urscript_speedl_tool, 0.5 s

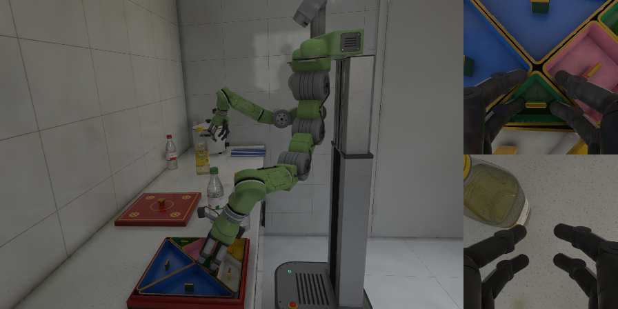R -97 321 1601, -23 91 36, 84 0 54, 27, tips 18 -22 146, 18 22 146, -18 22 146, -18 -22 146. L -96 491 719, -51 86 4, 9 0 100, 27, tips 18 22 146, 18 -22 147, -18 -27 148, -18 19 144. Base. Camera 538, -1 26 97, 100 6 0

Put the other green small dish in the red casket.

speedl(in_tool([0.000, 0.000, 0.000, 0.00, 0.00, 0.00]), a=5) # right
rq_move(199) # right
set_thumb([0.000, 0.000, 0.000]) # right
set_index([0.000, 0.000, 0.000]) # right
set_middle([0.000, 0.000, 0.000]) # right
set_ring([0.000, 0.000, 0.000]) # right
speedl(in_tool([0.086, 0.055, -0.070, -0.05, -0.04, 0.10]), a=5) # left
rq_move(199) # left
set_thumb([0.000, 0.000, 0.000]) # left
set_index([0.000, 0.000, 0.000]) # left
set_middle([0.000, -0.001, -0.003]) # left
set_ring([0.000, -0.005, 0.001]) # left
set_base([0.000, 0.000, 0.000])
